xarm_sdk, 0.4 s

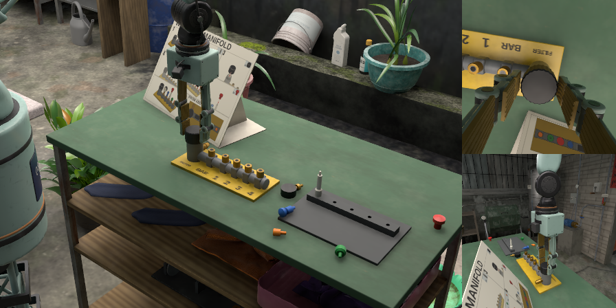R 573 138 105, 0 0 -100, -59 81 0, 59. Base. Camera 218 -1399 976, 25 82 -52, 96 -29 1
arm.set_servo_cartesian([573.0, 138.5, 104.7, 179.8, 0.1, -144.1])
arm.set_gripper_position(286)
base.move(0.0, 0.0, 0.0)

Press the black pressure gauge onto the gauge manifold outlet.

arm.set_servo_cartesian([573.0, 138.4, 107.7, 179.8, 0.1, -144.7])
arm.set_gripper_position(318)
base.move(0.1, 0.0, 0.0)
